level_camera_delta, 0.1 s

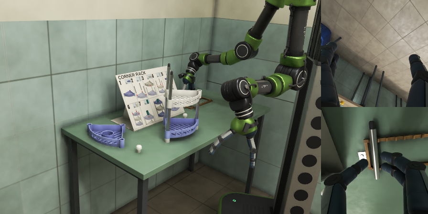R 202 588 1870, 0 100 0, 67 0 74, 23, tips 0 -20 146, 12 20 147, -12 20 147. L 277 512 949, -27 94 -19, 96 25 -13, 126, tips 0 75 145, 12 -74 147, -12 -74 147. Base. Camera 660, 2 34 94, 100 -5 0

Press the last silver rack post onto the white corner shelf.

R499510500500500500499t500500500i500500500m500500500 L500500500 B500500500
